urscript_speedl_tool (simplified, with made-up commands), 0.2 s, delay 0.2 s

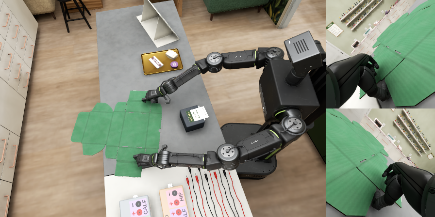R -140 1151 714, -24 97 0, -97 -24 -3, 28, tips 12 12 90, 13 68 91, 5 37 62, -9 33 55, -18 32 50. L -167 1152 337, -23 97 4, 95 24 -18, 27, tips 12 -12 90, 13 -68 91, 5 -37 62, -8 -34 56, -18 -33 50. Base. Camera 1156, -4 86 50, 100 4 0

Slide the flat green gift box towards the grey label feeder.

right: speedl(in_tool([-0.002, -0.001, 0.001, 0.00, 0.00, 0.00]), a=5)
right: rq_move(161)
right: set_thumb([0.000, 0.000, 0.000])
right: set_index([0.000, 0.000, 0.000])
right: set_middle([0.000, 0.000, 0.000])
right: set_ring([0.000, 0.000, 0.000])
right: set_little([0.000, 0.000, 0.000])
left: speedl(in_tool([0.002, -0.001, 0.001, 0.00, 0.00, 0.00]), a=5)
left: rq_move(161)
left: set_thumb([0.000, 0.000, 0.000])
left: set_index([0.000, 0.000, 0.000])
left: set_middle([0.000, 0.000, 0.000])
left: set_ring([0.000, 0.000, 0.000])
left: set_little([0.000, 0.000, 0.000])
set_base([-0.097, -0.270, 0.33])
